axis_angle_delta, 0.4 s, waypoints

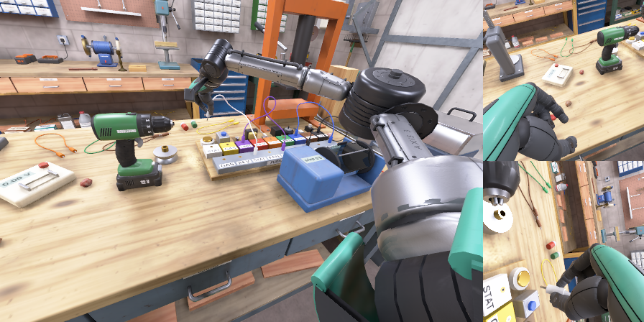R 664 -378 196, 19 -48 -85, 95 30 5, 1, tips 18 35 125, 16 57 126, 7 45 62, -11 43 56, -22 42 51. L 428 297 282, -15 -45 -88, -95 31 0, 11, tips 15 -28 124, 15 -65 125, 6 -43 74, -10 -40 66, -21 -39 60. Base. Head -40 29. Camera 125 -58 418, 61 -56 -56, -63 -77 8

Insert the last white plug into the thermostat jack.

right position: 1.0 -1.2 -6.1; rotation: -0.92 -0.32 -0.21 13.8; gripper: 0.0; thumb: 0.0 0.8 -0.2; index: 0.1 -0.9 -0.3; middle: 0.0 0.0 0.0; ring: 0.0 0.0 0.0; little: 0.0 0.0 0.0
left position: 0.0 0.0 0.0; gripper: 1.1; thumb: 0.0 0.0 0.0; index: -0.1 0.1 0.0; middle: 0.0 0.0 0.0; ring: 0.0 0.0 -0.1; little: 0.0 0.0 0.0
base: 0.0 0.0 0.0
